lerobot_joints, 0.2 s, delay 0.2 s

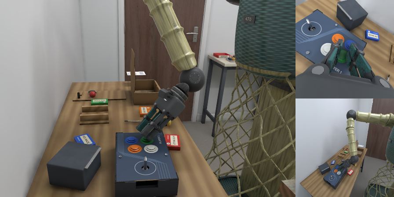R joints 104 -5 36 114 -149 -66 -36, 650 115 100, 72 8 -69, 12 -99 1, 22. Torso joints 816. Base. Camera 894 747 495, -33 -86 -38, -94 35 3
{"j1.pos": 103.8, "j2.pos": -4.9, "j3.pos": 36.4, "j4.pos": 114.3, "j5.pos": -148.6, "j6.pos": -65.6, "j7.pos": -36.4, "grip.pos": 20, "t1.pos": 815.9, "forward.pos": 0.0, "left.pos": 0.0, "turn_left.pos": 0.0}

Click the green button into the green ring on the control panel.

{"j1.pos": 101.4, "j2.pos": -5.4, "j3.pos": 35.1, "j4.pos": 111.8, "j5.pos": -150.0, "j6.pos": -64.9, "j7.pos": -36.0, "grip.pos": 16, "t1.pos": 815.5, "forward.pos": 0.0, "left.pos": 0.0, "turn_left.pos": 0.0}
